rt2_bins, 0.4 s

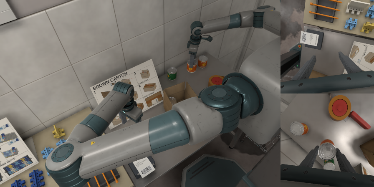R 637 -209 151, 1 0 -100, -61 79 0, 64. L 384 403 244, 0 0 -100, 94 35 0, 88. Base. Camera -115 561 1077, 59 -27 -76, -52 -85 -10

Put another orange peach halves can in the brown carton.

0 102 157 199 128 128 128 147 128 128 128 128 128 128 80 128 128 128
